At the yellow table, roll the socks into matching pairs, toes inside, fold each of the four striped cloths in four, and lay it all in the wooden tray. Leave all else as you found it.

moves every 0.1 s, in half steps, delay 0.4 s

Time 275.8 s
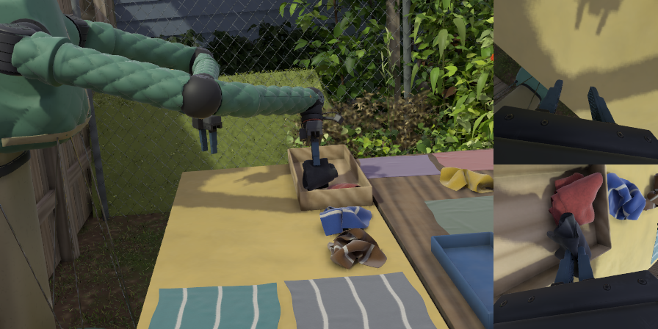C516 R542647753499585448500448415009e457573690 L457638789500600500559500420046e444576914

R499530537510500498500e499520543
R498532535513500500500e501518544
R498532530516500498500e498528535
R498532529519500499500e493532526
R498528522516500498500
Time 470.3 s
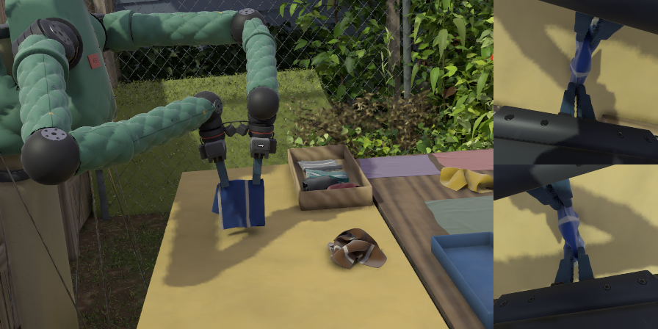C516 R473635685515599501502500400009e388580585 L494635686484599499498500600006e494538805

R530464547499464498500 L524464570500466500500e504474560
R532474549499464498500 L526472569500466500500e502478560
R535478552499464498500 L526478576500464500500
R539484557498466501500 L527482579500464500500
R542486558497466499500 L530486581500464500500
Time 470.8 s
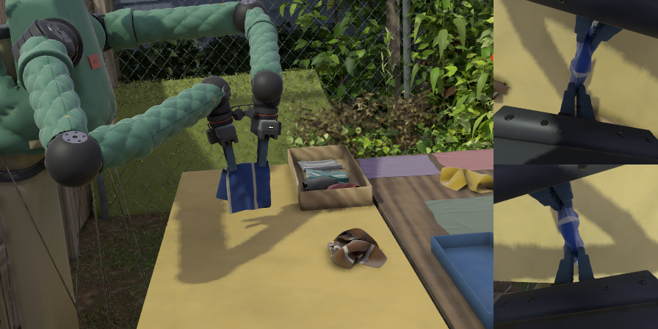C516 R479627693515599504524500403009e398583590 L498627698485599495475501597006e496531821

R545488563499464498500 L531488583499464498500e494490573
R547488563499464498500 L531488583499466498500e491488572
R550488564497466499500 L531488585497466499500e490492573
R550490566497466499500 L531490585498466501500e488498573
R553492569499464498500 L534492586499464498500e485498572
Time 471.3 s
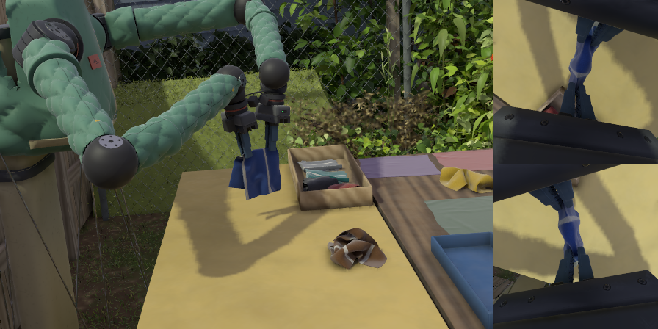C516 R489622707513599507554499416010e414589599 L506622718488599491445501584006e496525842

R555492567499466496500 L535494583499464498500e484502568
R553496567499466496500 L537494583499466498500e483500564
R553496569499468496500 L536494581499470498500e482504562
R556496570499472496500 L537496583499472496500e481502559
R557496574499474496500 L539498584499472496500
